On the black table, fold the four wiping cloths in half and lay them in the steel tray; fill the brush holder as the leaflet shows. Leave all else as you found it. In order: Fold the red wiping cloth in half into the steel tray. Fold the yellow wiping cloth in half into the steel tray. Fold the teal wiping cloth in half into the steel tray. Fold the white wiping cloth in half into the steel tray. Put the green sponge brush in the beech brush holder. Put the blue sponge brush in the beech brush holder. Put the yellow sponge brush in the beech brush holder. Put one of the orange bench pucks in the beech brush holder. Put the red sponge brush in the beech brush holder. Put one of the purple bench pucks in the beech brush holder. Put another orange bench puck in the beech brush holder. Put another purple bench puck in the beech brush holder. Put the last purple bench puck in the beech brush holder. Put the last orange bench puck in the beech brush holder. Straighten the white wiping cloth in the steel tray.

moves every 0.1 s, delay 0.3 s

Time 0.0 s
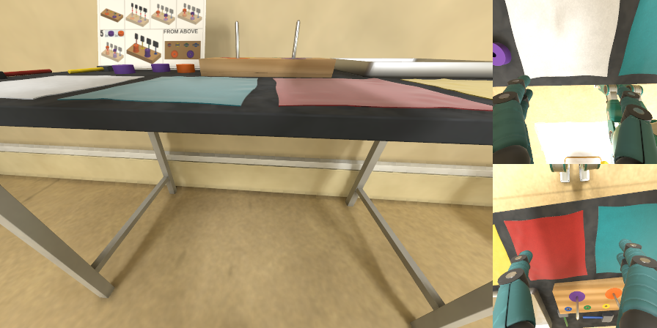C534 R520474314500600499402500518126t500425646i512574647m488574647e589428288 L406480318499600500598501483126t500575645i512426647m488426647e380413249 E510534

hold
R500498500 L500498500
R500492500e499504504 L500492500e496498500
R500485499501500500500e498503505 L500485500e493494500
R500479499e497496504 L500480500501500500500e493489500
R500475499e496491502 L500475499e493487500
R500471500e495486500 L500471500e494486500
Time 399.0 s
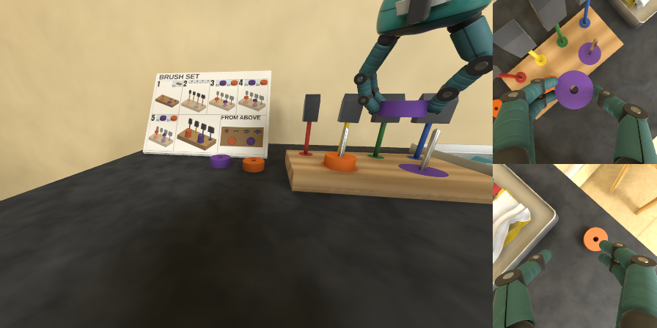C520 R698520278534591524558500419073t500455646i512544647m488544647e630442212 L559501317533591526562500421048t500532645i512467646m488467646e469431291 E500520

hold
hold
hold
R500502500 L503500502
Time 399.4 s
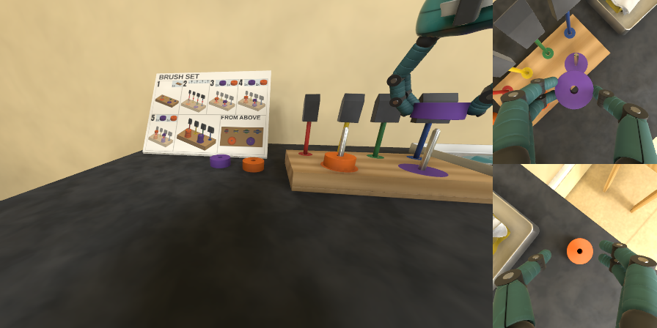C520 R705523275535591523555500416073t500455646i512544647m488544647e631444216 L566501317534591526559500420048t500532645i512467646m488467646e475434290 E500520

R501504500 L506501504
R501506499 L509502506
R501506498 L511502508500500501500
R501506498 L512502508
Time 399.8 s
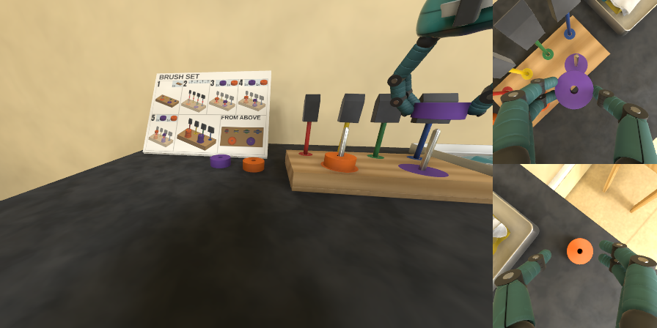C520 R705523275536591523555500416073t500455646i512544647m488544647e632444216 L567501317534590526559500419048t500532645i512467646m488467646e475435290 E500520

R502507499 L512502508
R502507499 L512502509
R501507499500499500500 L512502509
R501508499 L512502508
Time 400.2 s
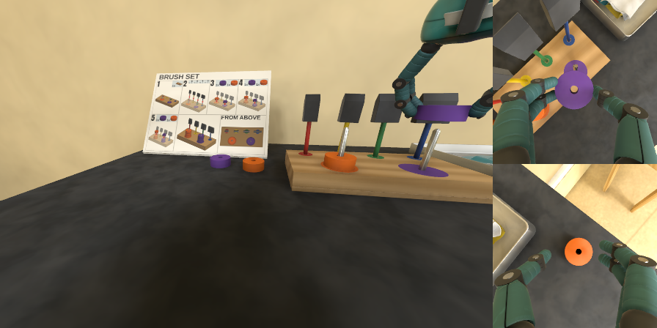C520 R705526275536591523555500416073t500455646i512544647m488544647e632444217 L572502321533591525559501419048t500532645i512467646m488467646e481439288 E500520

R501508499 L511503507
R500510499 L510503506
R500512499 L507504505
R500511500 L505504503
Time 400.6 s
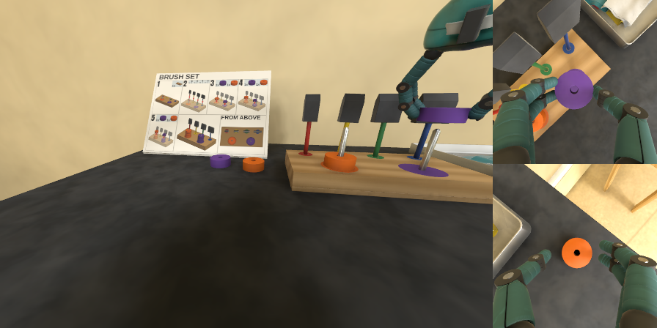C520 R706529274535591523555500417073t500455646i512544647m488544647e632445218 L577503324533591525559501419048t500532645i512467646m488467646e487445286 E500520

R500508500 L503503502
R500504500
hold
hold
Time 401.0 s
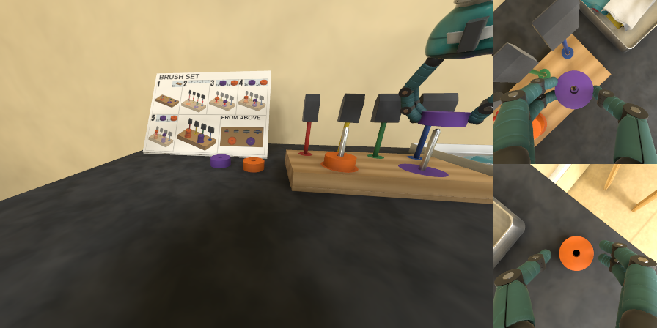C520 R706534274535591523556500417073t500455646i512544647m488544647e633446220 L580505326533591525559501420048t500532645i512467646m488467646e492449283 E500520

hold
L501500500
L500502500
L500503500
L500504501
L500504500
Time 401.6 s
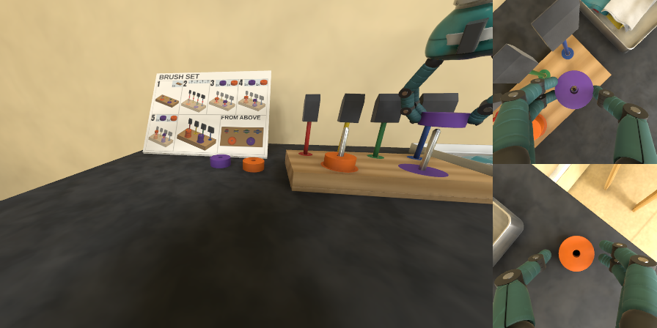C520 R706535274535591523555500417073t500455646i512544647m488544647e633447220 L580505327533591525559501420048t500532645i512467646m488467646e492450283 E500520

L500504499
L500505500
L500506500
L500506500
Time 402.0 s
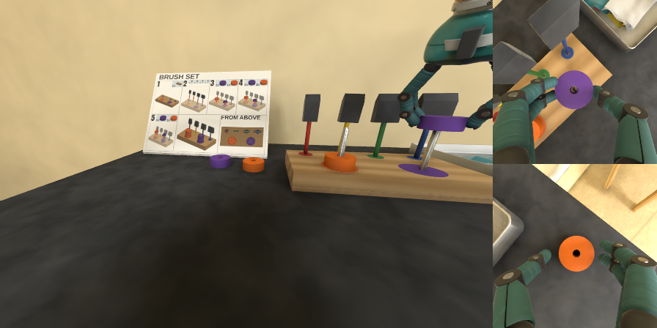C520 R706535274535591523555500417073t500455646i512544647m488544647e633447220 L580507327533591525559501420048t500532645i512467646m488467646e492451283 E500520

L500505500
L500505500
L501506500
L501506500
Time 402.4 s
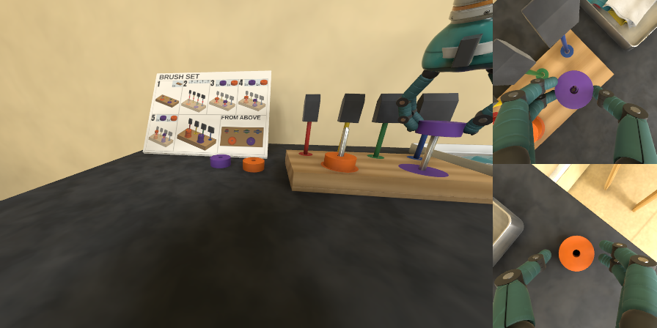C520 R706535274535591523555500417073t500455646i512544647m488544647e633447220 L580510326533591525559501420048t500532645i512467646m488467646e492451283 E500520

L501505500
L501505500
L501506500
L501506500
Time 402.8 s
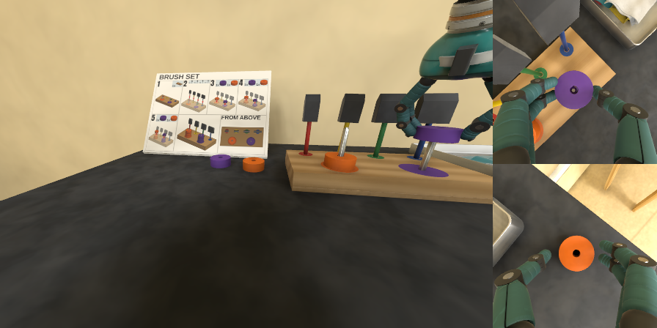C520 R706535274535591523555500417073t500455646i512544647m488544647e633447220 L580512327533591525559501420048t500532645i512467646m488467646e492453284 E500520

L501506500
L501506499
L501506499
L501506500
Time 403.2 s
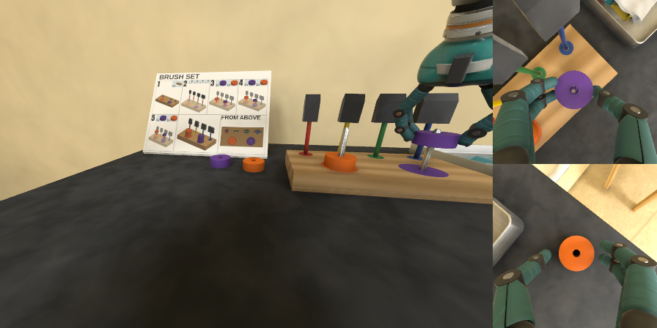C520 R706535274535591523555500417073t500455646i512544647m488544647e633447220 L580514327533591525560501420048t500532645i512467646m488467646e493454284 E500520

L501506500
L501506500
L501506499
L501506499
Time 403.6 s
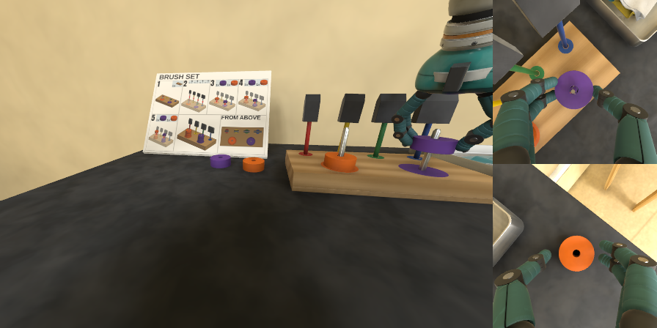C520 R706535274535591523555500417073t500455646i512544647m488544647e633447220 L580517327533591525560501420048t500532645i512467646m488467646e493455284 E500520

L501506499
L501506500
L501506500
L501506499
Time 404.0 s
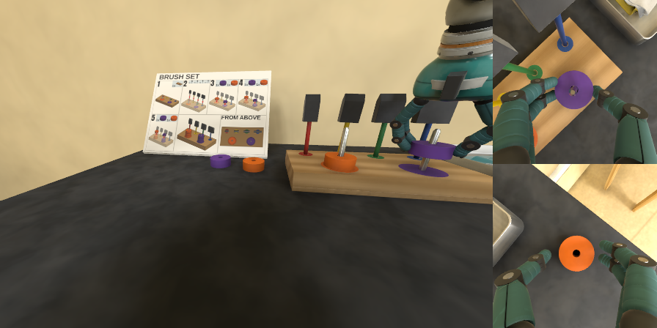C520 R706535274535591523555500417073t500455646i512544647m488544647e633447220 L580519327533591526560501420048t500532645i512467646m488467646e493456284 E500520

L501506499
L501506499
L502506500
L502506499
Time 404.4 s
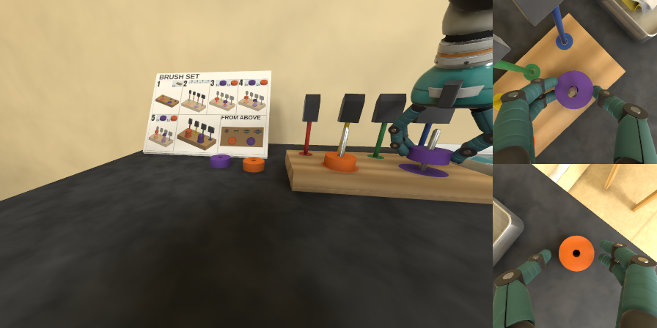C520 R706535274535591523555500417073t500455646i512544647m488544647e633447220 L580522327533591526560501420048t500532645i512467646m488467646e493458284 E500520

L500499500
L501497500
hold
hold
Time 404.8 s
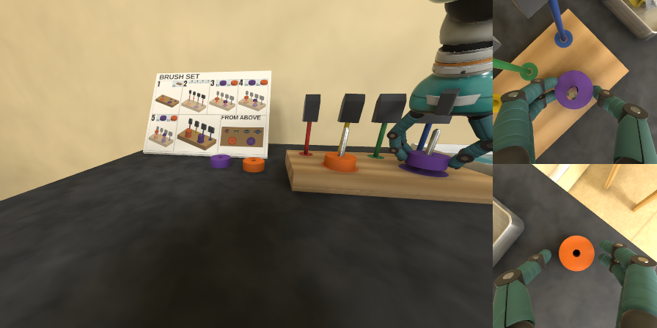C520 R706535274536591523555500417073t500455646i512544647m488544647e633447220 L580524327533591526560501420048t500532645i512467646m488467646e493459284 E500520

hold
Li500513497m500514498
hold
R500502500
R500503500
R501504500
R501504499
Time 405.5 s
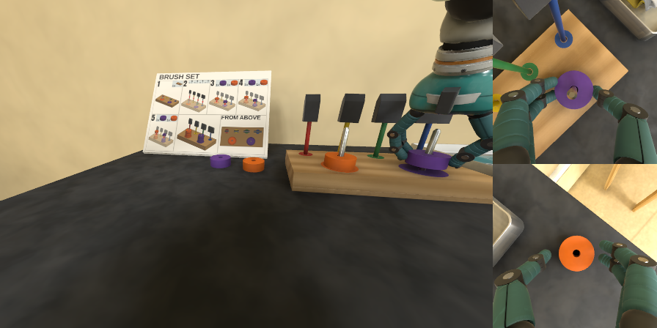C520 R706535274536591523555500417073t500455646i512544647m488544647e633447220 L580524327533591526560501420048t500532645i512467646m488467647e493459284 E500520

R500503500
R500503500
R500503500
R500502500
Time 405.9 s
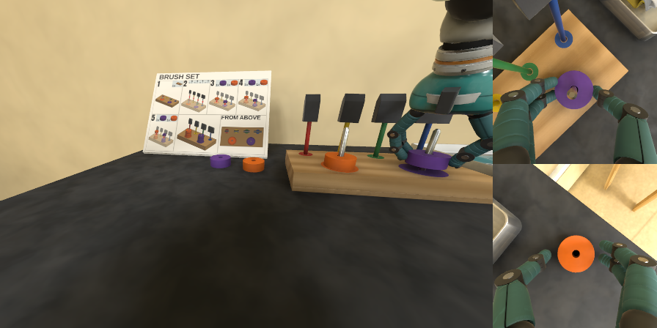C520 R706536274536591523555500417073t500455646i512544647m488544647e633447221 L580524327533591525560501420048t500532645i512467646m488467647e493459284 E500520

R500502500
R500503500
R500500500 L500500500
hold
hold
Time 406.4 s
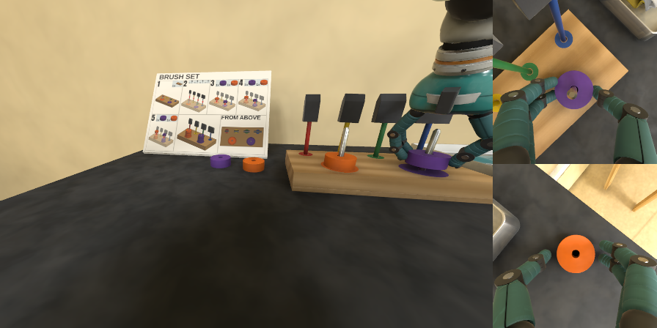C520 R706537274536590523555500417073t500455646i512544647m488544647e633447221 L580524327533591526560501420048t500532645i512467646m488467647e493459284 E500520

hold
hold
hold
Rm500500499
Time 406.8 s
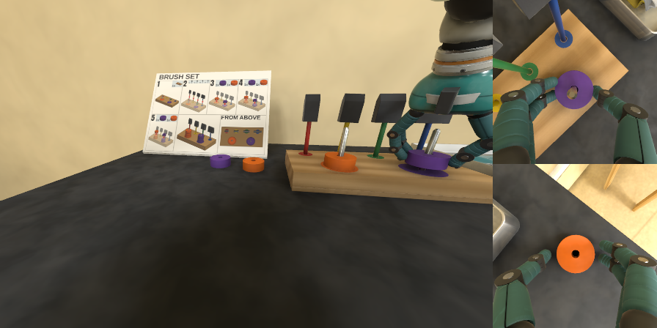C520 R706537274536591523555499417073t500455646i512544647m488544647e633447221 L580524327533591525560501420048t500532645i512467646m488467647e493459284 E500520

R500499500
hold
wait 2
Rm500500501
L500501500
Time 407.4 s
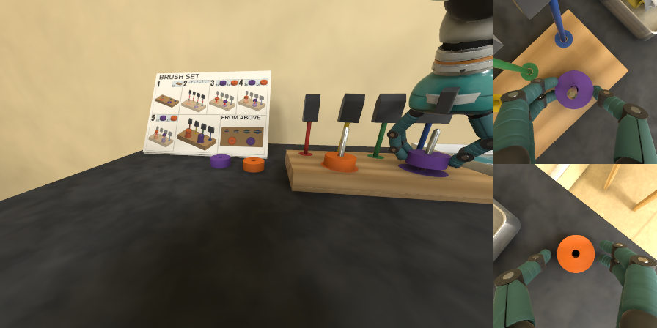C520 R706537274535591523555500417073t500455646i512544647m488544646e633447221 L580524327533591525560501420048t500532645i512467646m488467647e493459284 E500520

L499503500
L499504500
L500503500
L500503500
L500503500
L500503500
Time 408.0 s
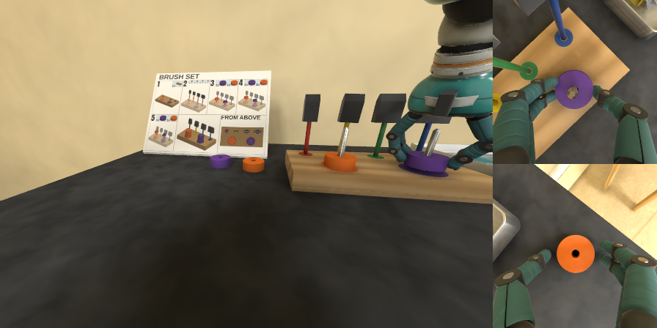C520 R706537274535591523555500417073t500455646i512544647m488544647e633447221 L580525327533591526560501420048t500532645i512467646m488467647e492459285 E500520

L500503500
L500504500
hold
hold
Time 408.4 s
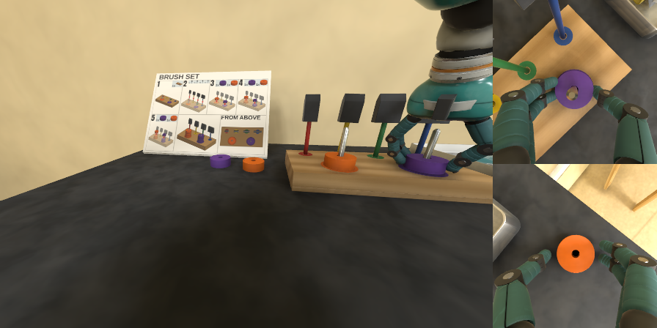C520 R706537274535591523555500417073t500455646i512544647m488544647e633447221 L580526327533591525560501420048t500532645i512467646m488467647e493460285 E500520

L500500500
hold
hold
hold
hold
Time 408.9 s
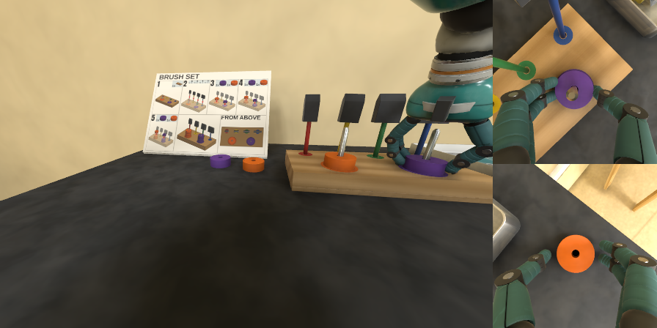C520 R706537274535591523555500417073t500455646i512544647m488544647e633447221 L580526327533591526560501420048t500532645i512467646m488467647e493460285 E500520

hold
Rt500505500i500495500m500496500 Lt500491499i500507499m500508499
Lt500499500i500501500m500501500
Rm500496500 Lt500501500i500499500m500499500
Rt500505500i500495500m500495500 Lt500502500i500497500m500497500
Rt500505500i500495500m500495500 Lt500503500i500496500m500496500
Rt500505500i500495500m500495500 Lt500507500i500493500m500493500
Rt500505500i500495500m500495500 Lt500511500i500491500m500488500
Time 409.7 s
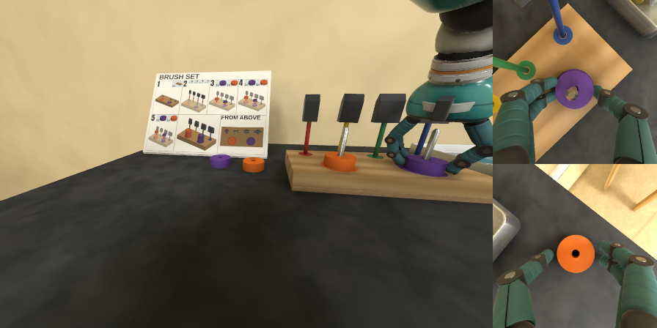C520 R706537274535591523555500417064t500459646i512540647m488541647e633447221 L580526327533591525560501420051t500534645i512466646m488466647e493460285 E500520

Rt500505500i500495500m500495500 Lt500509500m500488499
Rt500505500i500495500m500494500 Lt500505500m500493499
Rt500501500i500499500m500494500 Lm500499500
Rt500504499i500497499m500498499 Lm500502500
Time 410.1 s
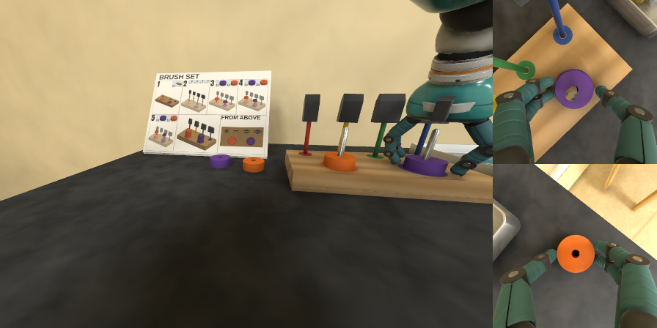C520 R706537274535591523555500417052t500465646i512534647m488535647e633447221 L580526327533591526560501420070t500544645i512458646m488456647e493460285 E500520

Rt500511497i500493498m500494498
Rt500517495i500488497m500489497
Rt500518495i500487497m500487497
Ri500486498
Ri500486497
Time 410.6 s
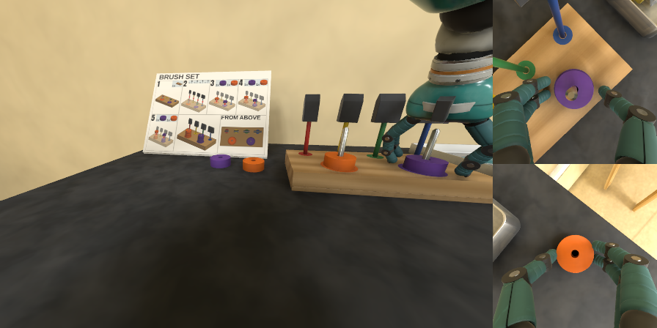C520 R706537274535591523555500417050t500466646i512533647m488533647e633447221 L580526327533591526560501420072t500545645i512456646m488455646e493460285 E500520

hold
hold
R500490500 L499492499
R499480500 L499483499
R494471499500499500500 L496475498
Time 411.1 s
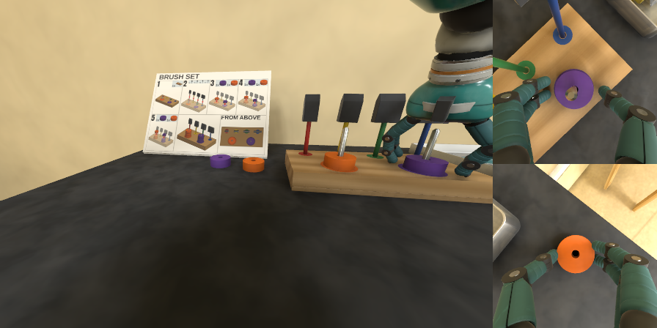C520 R706537274535591523555500417048t500468645i512533646m488533646e633447221 L580526327533591526560501420072t500545645i512456646m488455646e493460285 E500520

R488465500500497500500 L492472494
R481464501500495500500 L487471491
R474467502500493500500 L483475489
R469471502500492500500 L480479489500499500500
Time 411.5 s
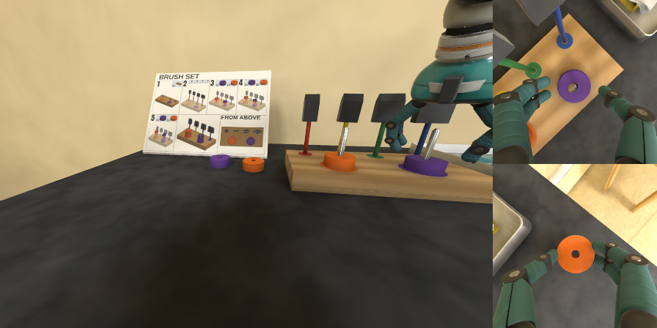C520 R703525274535591524557500418048t500468645i512533646m488533646e631443214 L578516325533591526560501420072t500545645i512456646m488455646e489453286 E500520

R467475504500492500500 L478482490
R464481506500491500500 L475487493499498500500
R461487508500490500500e491494482 L473491497499497500500
R459490509500489501500 L472494500499496501500
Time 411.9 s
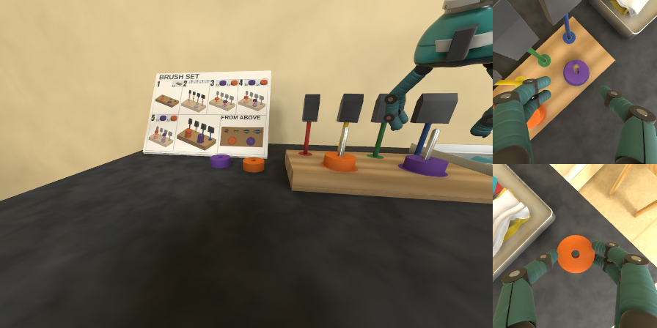C520 R690512275532590528566499425048t500468645i512533646m488533646e626437204 L570506320533590526560501420072t500545645i512456646m488455646e479440290 E500520

R459492509500488501500 L472494500500496501500
R459493509500488500500 L471495500500496500500
R459492509500489500500 L471496501499496500500
R458492510500489501500 L471495502499496500500e477486501
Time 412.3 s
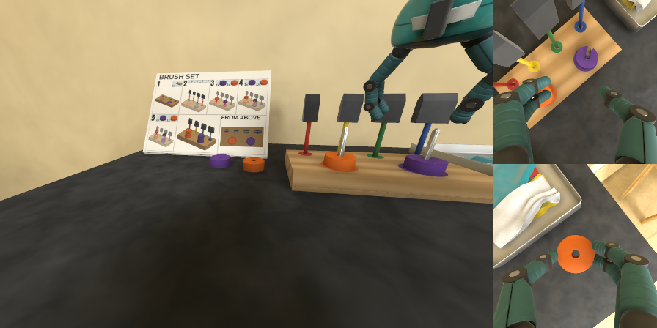C520 R675507279528591532576499435048t500468645i512533646m488533646e623434198 L559503319532591527564501423072t500545645i512456646m488455646e471435292 E500520

R458493510500488501500 L471495502500496500500
R459494511500489500500e498501495 L471497503500496500500
R459495512500489500500 L471500505500496500500
R459496513500489501500 L470500508500496501500
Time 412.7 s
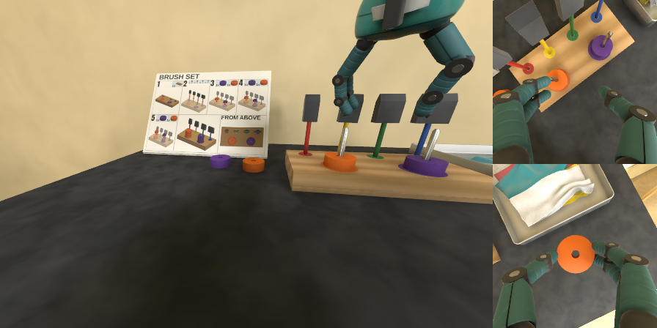C520 R656504283522591536586499449048t500468645i512533646m488533646e620432194 L546501320531591529568500427072t500545645i512456646m488455646e460429293 E500520

R460498513500490501500 L470500510500496501500
R459499514500490500500 L470502510499496500500
R459498514500490500500 L469503510499496500500
R459497514500490501500e507504511 L469502511500496500500
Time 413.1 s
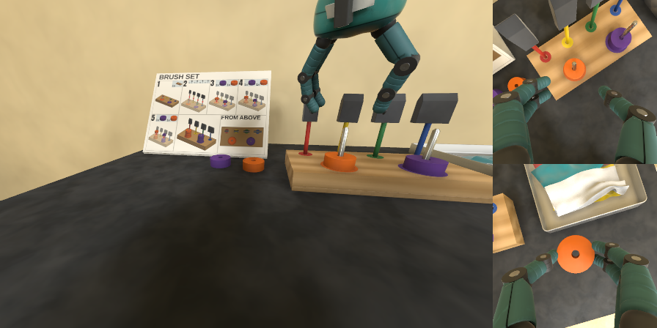C520 R638502288516591539593499464048t500468645i512533646m488533646e619432193 L533501322528591531573501431072t500545645i512456646m488455646e449425294 E500520

R459498514500490501500e509505514 L470501510500496500500e477496497
R460498514500490500500e509504517 L470502510500496500500
R460498514500490500500e509505520 L470502510500496500500
R459498514500490500500e510506523 L469503510500496500500
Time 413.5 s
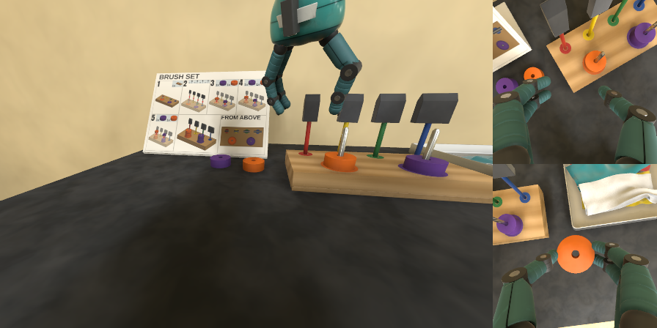C520 R620501295509591541598500478048t500468645i512533646m488533646e621432197 L520502327527591533577500436072t500545645i512456646m488455646e437424294 E500520

R459498515501490500500e511507527 L470502511500496500500
R460498516501491501500e511509531 L473503514500496501500
R460499516500491501500 L475506517500496501500
R461500517500491500500 L478508519500496500500
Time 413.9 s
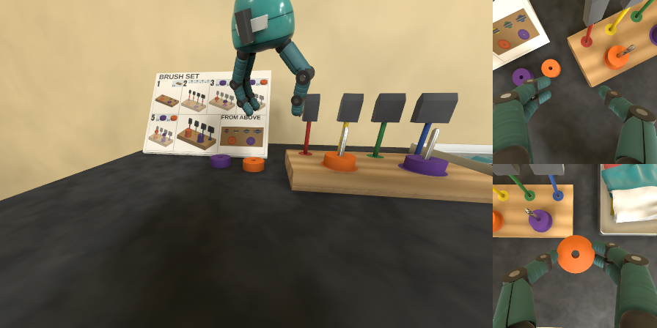C520 R602501301504591542600499494048t500468645i512533646m488533646e625434206 L506503331525590534581500441072t500545645i512456646m488455646e427424293 E500520

R461499519500491500500 L479508521500496500500
R461499519500491500500 L479509522500496500500
R461500519500491501500 L480510522500496500500
R461500519500491500500 L481510523500496500500
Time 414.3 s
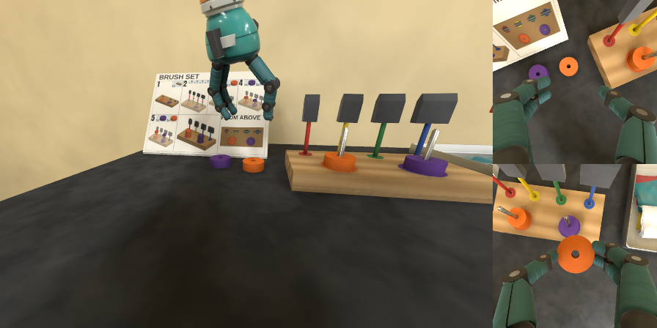C520 R584500309497590542600499507048t500468645i512533646m488533646e630439222 L496506339523591536584500446072t500545645i512456646m488455646e419426292 E500520

R461500519500491500500 L481509523500496500500
R461501519500492500500 L481510522500496500500
R462502520501493500500e485517546 L483512520500497500500
R464507521501494500500e481514543 L487516517500498500500e500509504
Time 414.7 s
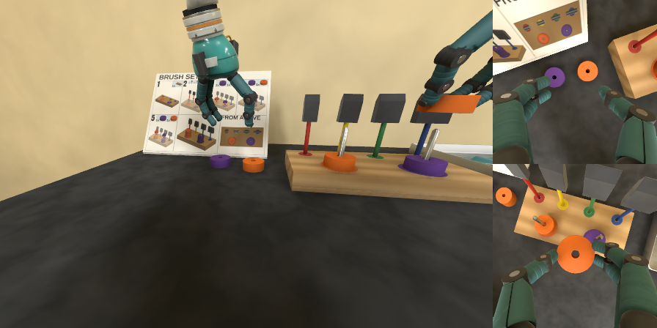C520 R567500317492591541598500521048t500468645i512533646m488533646e631448244 L487510349520591537587500451072t500545645i512456646m488455646e415431294 E500520

R468511521500496500500 L491518515
R475511518 L495516511
R483509513 L498514506
R491505507 L500507503
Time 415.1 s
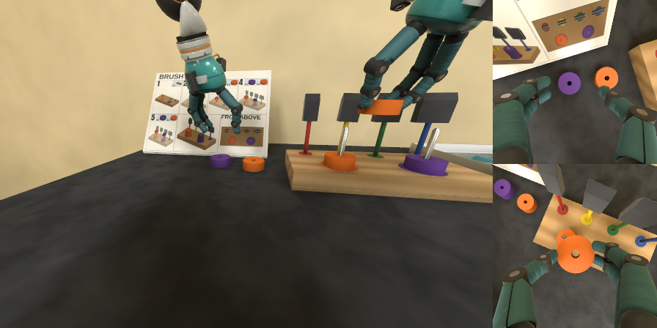C520 R550502326487591540595500531048t500468645i512533646m488533646e624456265 L480516357519591537589500455072t500545645i512456646m488455646e413435295 E500520

L500502501
hold
hold
R500501500
